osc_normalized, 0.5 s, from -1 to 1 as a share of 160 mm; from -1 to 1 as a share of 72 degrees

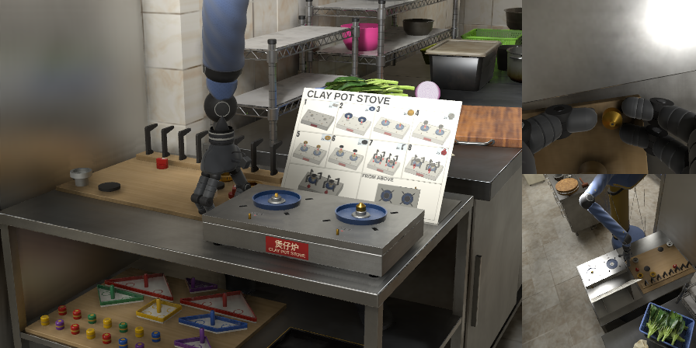R 492 -743 794, 0 0 -100, -74 67 1, 23, tips 0 -24 159, 15 22 160, -15 22 160. Base. Camera -1323 -909 1450, 96 4 -29, 4 -100 -2

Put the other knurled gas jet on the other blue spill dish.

[0.000, -0.001, -0.002, 0.000, 0.000, 0.000, 0.87, 0.000, 0.041, 0.003, 0.000, -0.048, -0.001, 0.000, -0.052, 0.004, 0.000, 0.000, 0.000]
